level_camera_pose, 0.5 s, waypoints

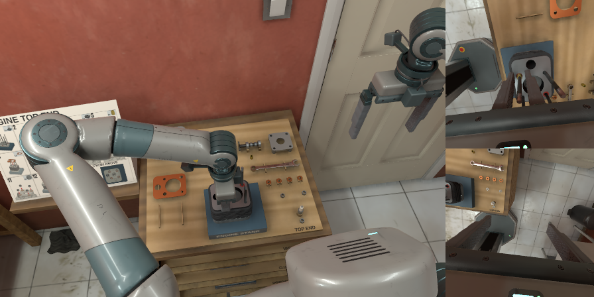R 351 633 505, 0 100 0, 99 0 12, 128. L -30 869 440, 0 100 0, -12 0 99, 24. Base. Camera 1017, -3 81 59, 100 4 0
R588658376500600500599500512128 L493717360500600500488500599024 B500500500

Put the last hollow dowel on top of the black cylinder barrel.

L493691362500600500491500600028
